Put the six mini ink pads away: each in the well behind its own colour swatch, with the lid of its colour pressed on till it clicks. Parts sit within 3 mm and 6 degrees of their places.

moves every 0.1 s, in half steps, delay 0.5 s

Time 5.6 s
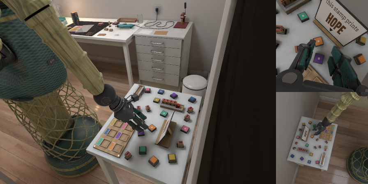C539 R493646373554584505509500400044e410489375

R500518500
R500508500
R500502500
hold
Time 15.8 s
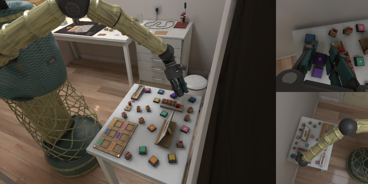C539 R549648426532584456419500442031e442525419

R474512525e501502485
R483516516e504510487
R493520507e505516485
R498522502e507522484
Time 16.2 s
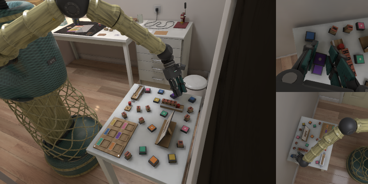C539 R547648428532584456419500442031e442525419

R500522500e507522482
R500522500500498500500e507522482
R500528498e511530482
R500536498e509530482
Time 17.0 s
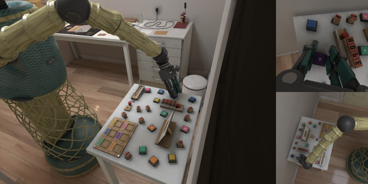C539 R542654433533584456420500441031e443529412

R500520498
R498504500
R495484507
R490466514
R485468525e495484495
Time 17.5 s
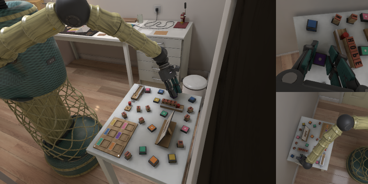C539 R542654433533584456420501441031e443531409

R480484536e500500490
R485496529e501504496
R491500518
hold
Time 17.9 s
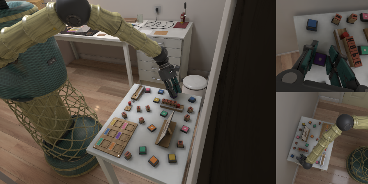C539 R542653433532584457420500440031e443529409

R499500504
hold
hold
R503500493
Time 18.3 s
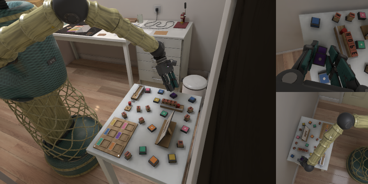C539 R539648439532584457420500440031e442527408

R507500484
R513504473500502500500
R516508468
R513512473
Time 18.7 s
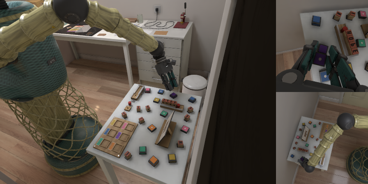C539 R538648441532584457420500440031e442527409

R509514482
R504518491
R502522498
R500526500
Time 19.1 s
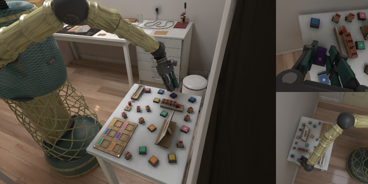C539 R540649437532584456419500441031e442528407

R500526498
R500534498
R502544498
R502546498
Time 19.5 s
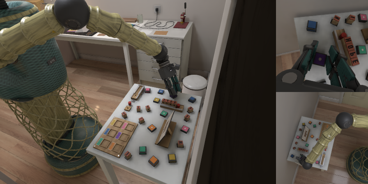C539 R542651433532584456419500441031e443531405

hold
hold
hold
R500520498
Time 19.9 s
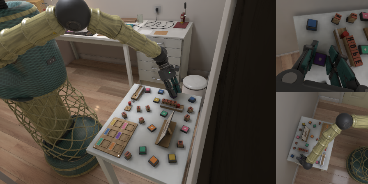C539 R542654433533584456419501441031e444533406

R498504500500500502510
R498500500500500502507
hold
hold
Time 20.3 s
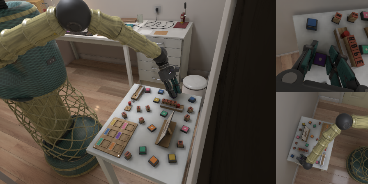C539 R542655433533584456419501441031e444534406

hold
R500496500
R500492500500500500481
hold
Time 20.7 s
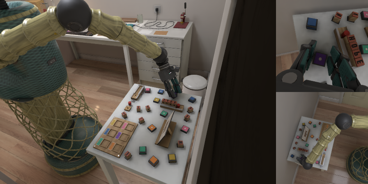C539 R542655433532584456419500441041e444533405

hold
hold
R500500500
hold
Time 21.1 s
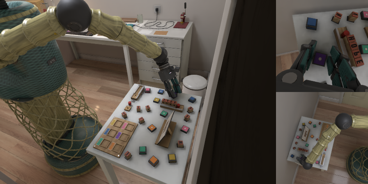C539 R542655433532584456419500441038e444533405

hold
R500486500
R498468498
R490444492
R478432480500496500500
R455448458500492500500
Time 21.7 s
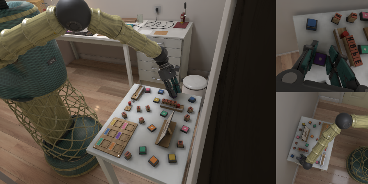C539 R542654433532584456419500441031e444532405

R435474435500488502500e458430441
R424492425500486502500e455436435
R423498425500486502500
R421502426500484502500
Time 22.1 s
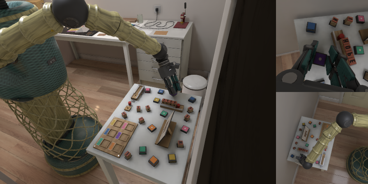C539 R541649433532584456419500441031e442527403

R423500425500484502500
R421500426500486502500
R423500425500486500500
R425500427500484500500
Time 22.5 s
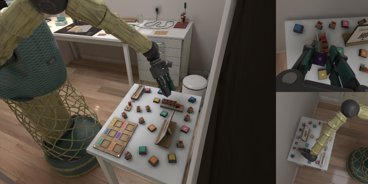C539 R531640422536584459424500435031e433512392

R423500425500486502500
R423500425500486502500e440474432
R423502425500484502500
R423502427500484500500
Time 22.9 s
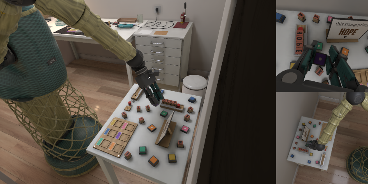C539 R511640403540584464433500426031e422503376

R425504429500486500500
R433510436498486500500
R445514449498486502500
R463512466500490502500
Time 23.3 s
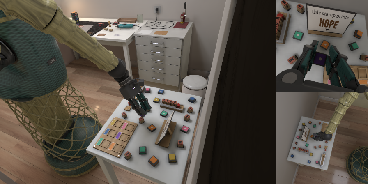C539 R496640389544584468441501419031e409496361

R477508478500492500500
R490504492
R498502498
hold
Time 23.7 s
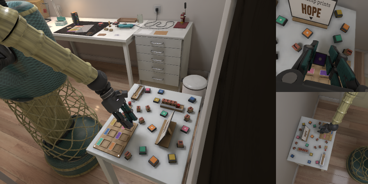C539 R478641371548584475453500412031e394496343

hold
R502508500500502500500e511504506
R504520499
R504530501
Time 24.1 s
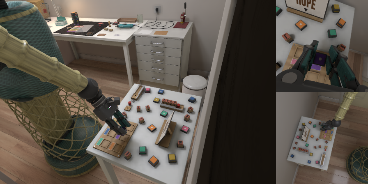C539 R472643366549584478458501409031e387497335

R500532502
R498528500
R500518500
R500512502
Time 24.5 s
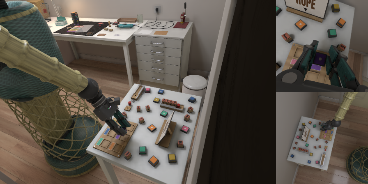C539 R472644366549584477458500409031e388498336

R500506502500500500513
hold
hold
hold
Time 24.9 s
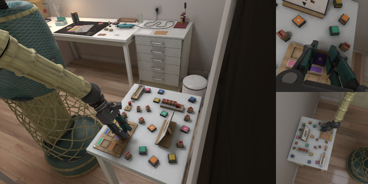C539 R472650366549584477457500410031e392504334

hold
hold
hold
hold
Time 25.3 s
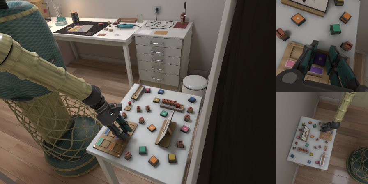C539 R472652366549584477457500410031e392505333

R500490500
R504478501500502500500
R522466508500504500500
R546464516500510500500
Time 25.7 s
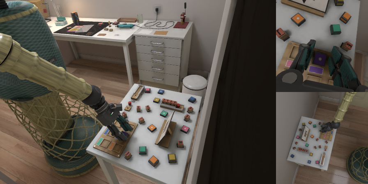C539 R472652366549584477457500410044e392505333

R570474523498520500500e552478571
R585488527498528500500e571492582
R587498528498530500500e574508579
R585502527500532498500e570518570
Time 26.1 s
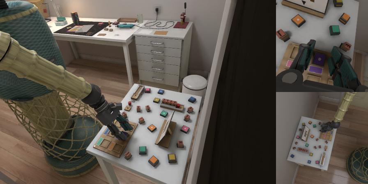C539 R473650366549584477457500410044e392503334

R574504523500534498500e563526561
R559508519498532498500
R539506513498524498500
R522504508500514498500
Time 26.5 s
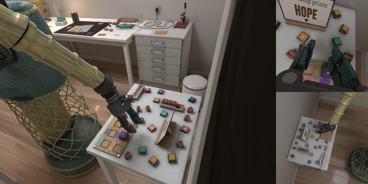C539 R484644369546584471447500415044e402499348

R509500502500506498500
hold
hold
R500508502
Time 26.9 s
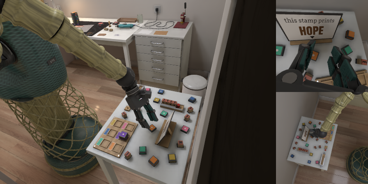C539 R503646375536584459426500433044e415504361

R500518502
R500532500
R502538500
R500536500
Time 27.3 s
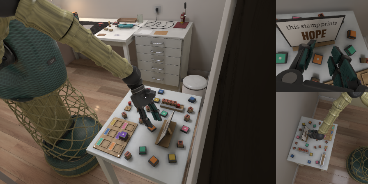C539 R506646376534583457421500438044e418506364

R498528500
R500516502
R500508502
hold
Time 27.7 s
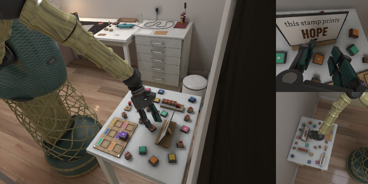C539 R506650377534583457422500438044e420509364

hold
R498500500500500500475
hold
hold
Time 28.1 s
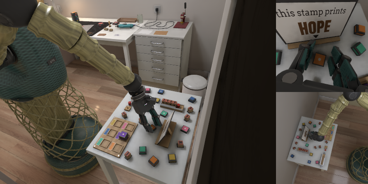C539 R506656376534583456422500438044e423513364

hold
hold
hold
R500486500
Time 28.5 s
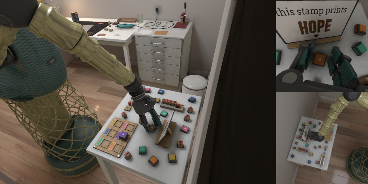C539 R506657376534583457422500438043e423514364

R500472498
R497452486
R494438467
R488446437500498500500e452460462
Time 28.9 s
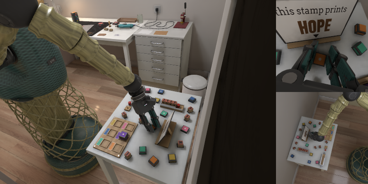C539 R506657376534583457422500438031e423514364

R483468414500494500500e450474451
R482490404500492500500e454490442
R482504404500492500500e458502441
R484514416500492500500e468510449
